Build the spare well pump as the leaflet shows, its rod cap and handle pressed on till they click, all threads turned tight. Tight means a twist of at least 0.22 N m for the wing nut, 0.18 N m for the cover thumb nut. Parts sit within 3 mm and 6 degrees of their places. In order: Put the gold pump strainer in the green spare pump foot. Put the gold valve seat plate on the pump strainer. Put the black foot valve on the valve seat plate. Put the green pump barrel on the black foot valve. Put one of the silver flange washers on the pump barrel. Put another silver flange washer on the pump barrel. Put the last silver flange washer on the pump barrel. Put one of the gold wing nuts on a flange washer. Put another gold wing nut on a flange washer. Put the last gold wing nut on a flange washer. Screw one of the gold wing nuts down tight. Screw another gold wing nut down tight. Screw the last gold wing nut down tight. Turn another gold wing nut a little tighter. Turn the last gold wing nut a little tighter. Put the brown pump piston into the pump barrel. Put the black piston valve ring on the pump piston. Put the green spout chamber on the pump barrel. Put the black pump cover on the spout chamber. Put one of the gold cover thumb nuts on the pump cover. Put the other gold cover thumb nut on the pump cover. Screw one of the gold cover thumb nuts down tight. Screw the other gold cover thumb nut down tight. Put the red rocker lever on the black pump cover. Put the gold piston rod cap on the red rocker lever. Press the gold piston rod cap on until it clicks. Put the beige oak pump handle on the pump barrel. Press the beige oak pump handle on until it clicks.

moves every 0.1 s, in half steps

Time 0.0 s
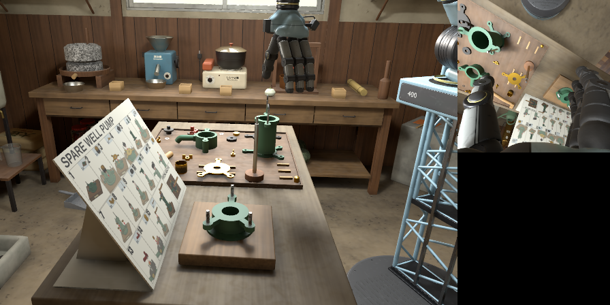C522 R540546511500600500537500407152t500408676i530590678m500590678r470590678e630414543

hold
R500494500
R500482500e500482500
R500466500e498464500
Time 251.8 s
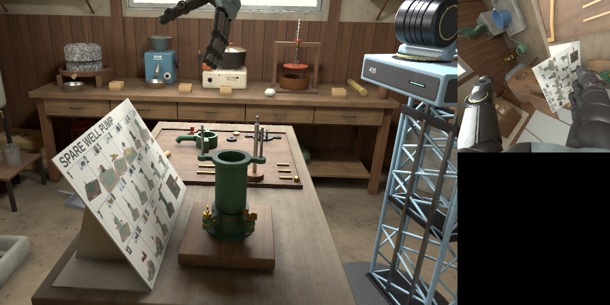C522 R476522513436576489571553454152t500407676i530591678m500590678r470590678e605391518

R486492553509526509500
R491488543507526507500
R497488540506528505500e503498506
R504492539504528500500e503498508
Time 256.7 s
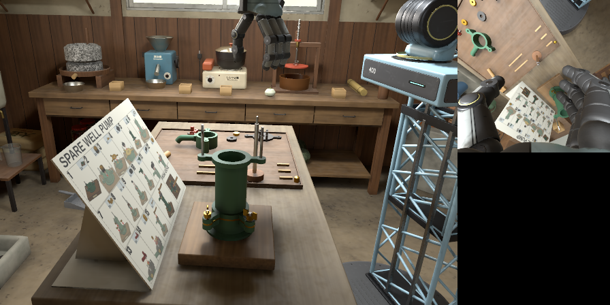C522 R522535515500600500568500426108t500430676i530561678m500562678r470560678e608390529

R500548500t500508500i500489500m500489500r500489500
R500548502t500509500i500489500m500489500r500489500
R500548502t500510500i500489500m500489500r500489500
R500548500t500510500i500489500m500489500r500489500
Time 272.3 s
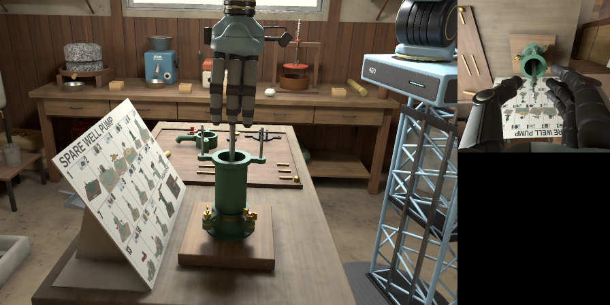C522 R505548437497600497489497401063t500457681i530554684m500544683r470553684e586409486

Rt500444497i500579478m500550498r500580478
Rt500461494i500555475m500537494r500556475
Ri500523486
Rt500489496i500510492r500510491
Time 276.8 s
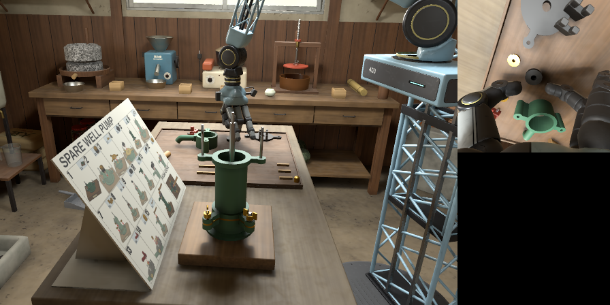C522 R507613594500600500538500407041t500467657i530621660m500531660r470625657e549439575

R502540498
R502538498
R502524498
R502512498i500503497
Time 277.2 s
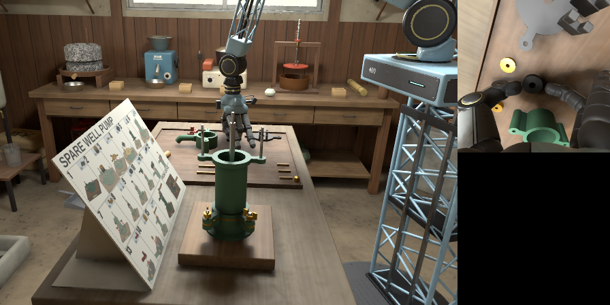C522 R507621594501600500538500407041t500467657i530621660m500531660r470625657e546445576

hold
hold
Ri500503497
Rt500504501i500505495m500496500
Rt500506501m500495500
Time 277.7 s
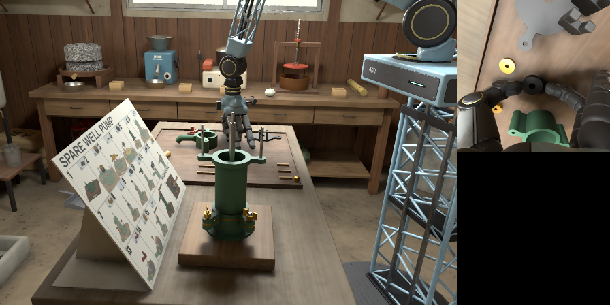C522 R507621594500600500538500407040t500467658i530619662m500531660r470625657e545445576

Rt500505500m500495500
Rt500499500m500495500
Rt500498500m500499500
Rt500501499i500504496m500497498r500498502
Ri500502499m500496498r500493506
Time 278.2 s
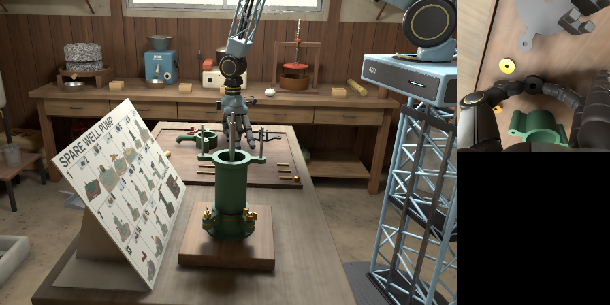C522 R507621594500600500538500407033t500469658i530619662m500525660r470625657e545445576

Rt500504498i500499500m500495498r500493506
R500494500t500503499i500499501m500496499r500493506
R500486500i500496503r500494505e505490494
R500478500t500504499i500494504m500496499e507484491
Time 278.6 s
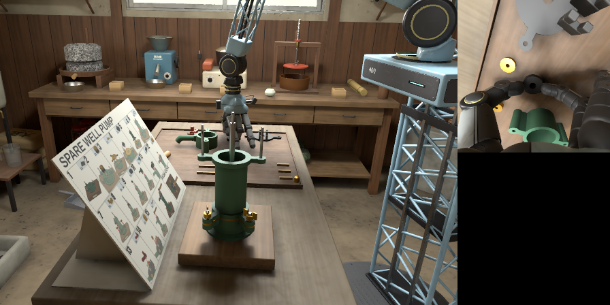C522 R507621594500600500538500407029t500471658i530619662m500523659r470617663e546444576

R500474500t500505498i500496503m500494498e511480493
R500470500i500494504m500493498r500498501e513478493
R500468500t500506498i500492505m500492497r500498502e515476492
R500474500m500491497r500496503e511480493
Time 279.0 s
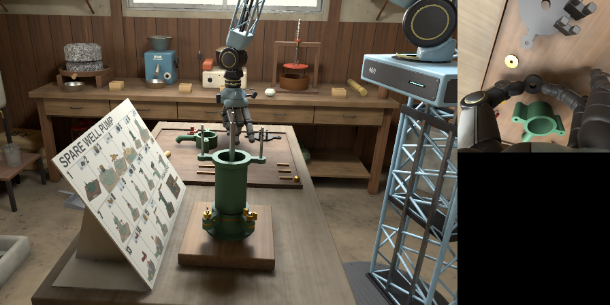C522 R507614594500600500538500407029t500471658i530609669m500524660r470613667e549439574

R500488500t500507498i500493504m500490496r500494504e504492498
Rt500507497i500492504m500489495r500496503e502498500
Ri500492504r500497502
Ri500493503r500498501
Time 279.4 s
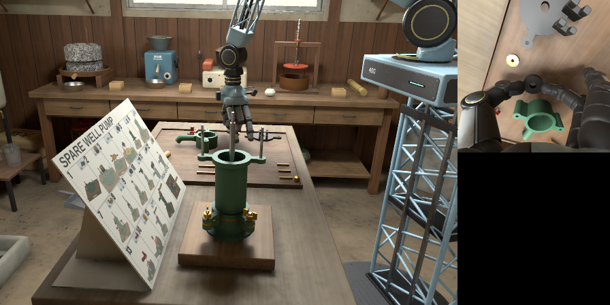C522 R507612594500600500538500407029t500472658i530600674m500524660r470608670e549438574

R499486488i500495502r500499500
R499468470500498500500r500499501
R501452442500496500500i500498501r500496502
R500444415500496500500
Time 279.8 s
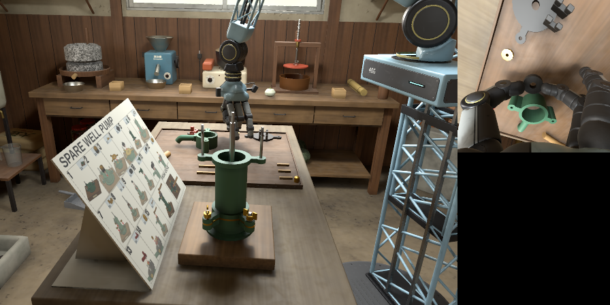C522 R507606587500600500539500408029t500472658i530595676m500524660r470606672e552433569

R498442397500494500500r500499501e517448419
R499442389500492500500r500497501e520450412
R499444385500492498500r500499501
R499444385500492498500r500501499
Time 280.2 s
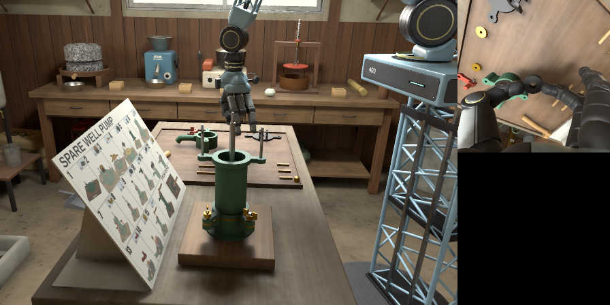C522 R507594563500600500544500410029t500472658i530595676m500524660r470601674e556422550

R497444385500492500500r500500499
R499444385498492500500r500501499
R499442385498490500500r500497501
R499444385500490498500r500495502e538468432
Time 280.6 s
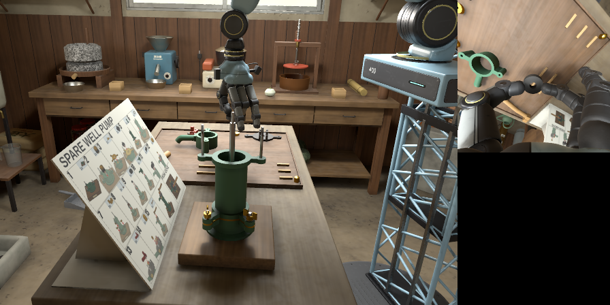C522 R506581538500600500549500413029t500472658i530595676m500524660r470602673e564413535

R499444385500490498500e538472432
R497444385498490500500r500495502e539474442
R497444387498490500500e540478450
R499444387500490500500
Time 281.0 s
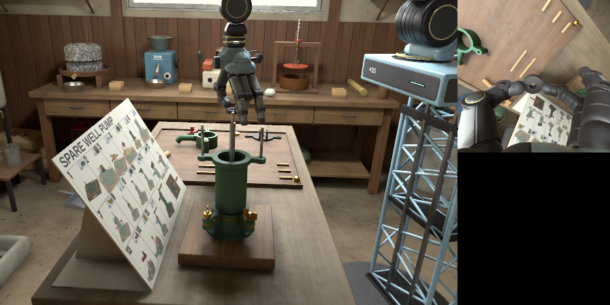C522 R506569513500600500556500417029t500472658i530595676m500524660r470596676e573407521

R499444385500490500500
R499444385500490500500
R497444387500490500500
R499446385498492498500
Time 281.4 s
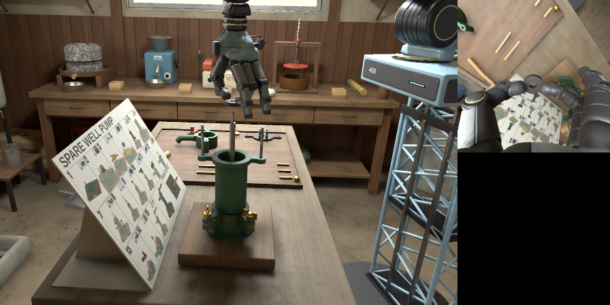C522 R505557488500600501562501422029t500472658i530594676m500524660r470595676e581404512

R499446385498492498500
R499444385500492500500
R499444385500492500500e517500460
R499446385498492500500e513504459
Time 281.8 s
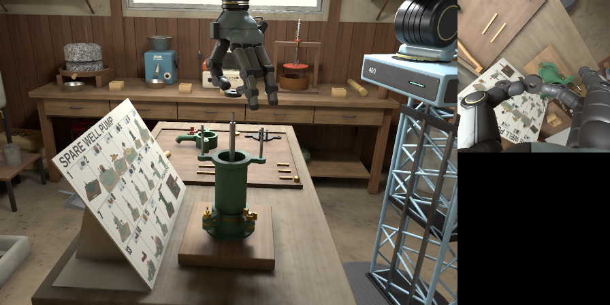C522 R505545463500600501567500425029t500472658i530594676m500524660r470595676e584403504

R497458385498492500500
R497476387500494500500
R499504407500496500500
R500534444
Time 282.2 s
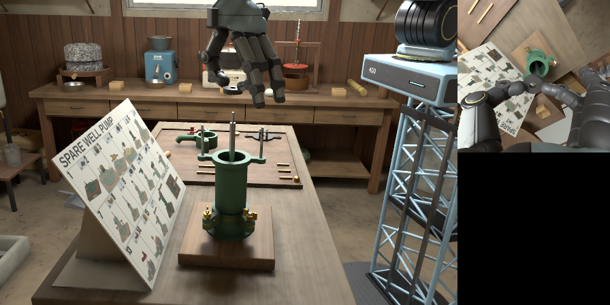C522 R505539439501600501570500429029t500472658i530594676m500524660r470595676e583407494

R501540478498498500500
R498524496
R500508500
R502502500
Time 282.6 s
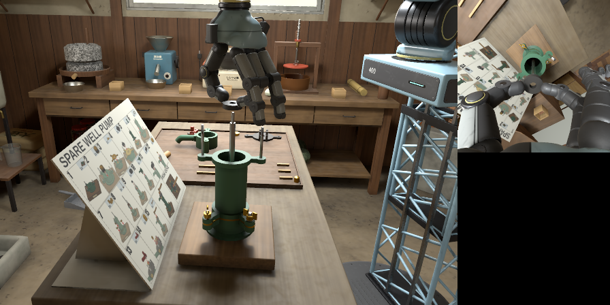C522 R505545436501600500571500429029t500472658i530594676m500524660r470595676e580410491

hold
hold
hold
hold
R500504502502500502500
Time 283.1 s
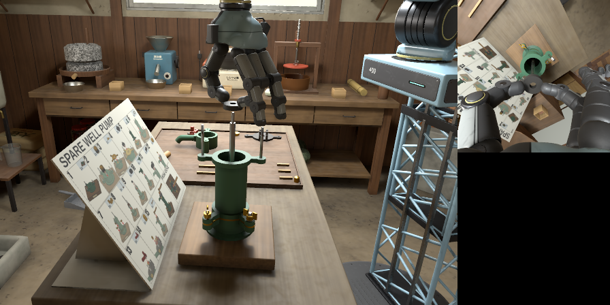C522 R505546436500600500571500429029t500472658i530594676m500524660r470595676e580410492

R498508502506500503500
R500510500
R500510498
R500512500
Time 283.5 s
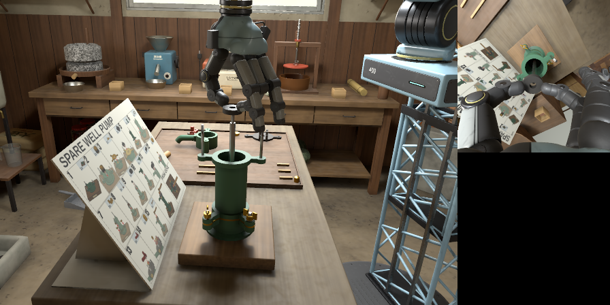C522 R504548436500600502571502429029t500472658i530594676m500524660r470595676e580411490

R500516502
R502518500
R500514500
R500506500
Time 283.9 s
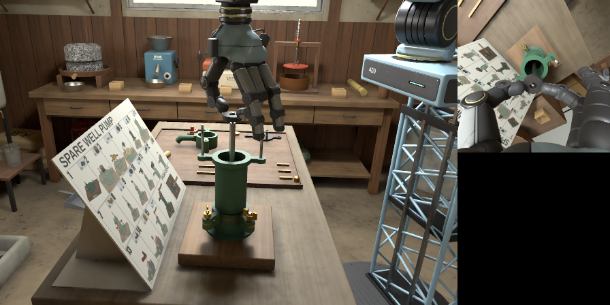C522 R504551436500600502571502429029t500472658i530594676m500524660r470595676e578413489

R500502500
hold
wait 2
R504502502498500500500
R506504503
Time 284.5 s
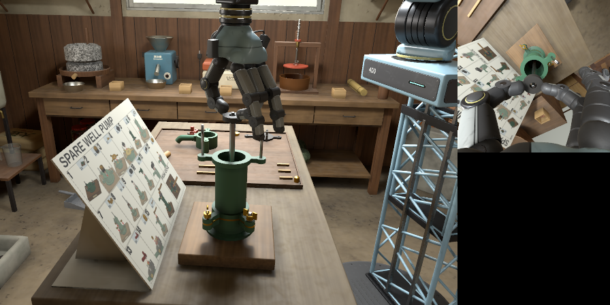C522 R505552436500600502571502429029t500472658i530594676m500524660r470595676e578413489

R502508500
R498510498
R498514498
R500514500
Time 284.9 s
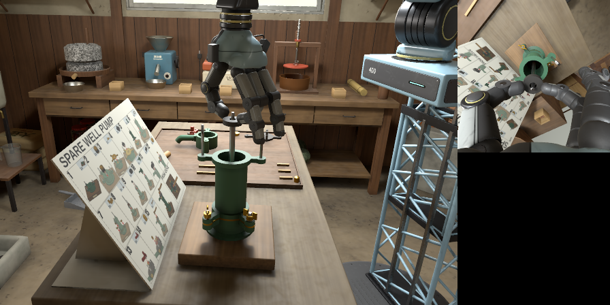C522 R505554435500600502571501429029t500472658i530594676m500524660r470595676e577413488

R502508502
hold
hold
R500514500
